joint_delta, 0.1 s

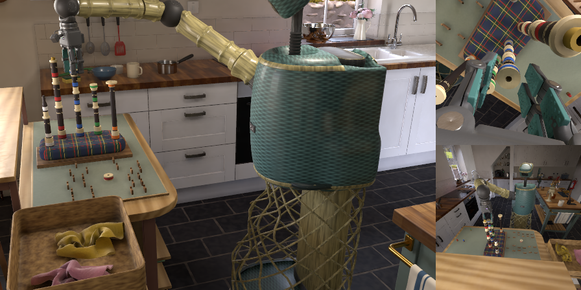R joints 128 36 62 75 120 95 5, 844 -269 353, -1 -1 -100, 47 -88 0, 42. Torso joints 587. Base. Camera 724 1599 741, -22 -91 -36, -97 23 1

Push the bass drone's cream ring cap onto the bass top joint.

R502499501497501503499500 B500500500
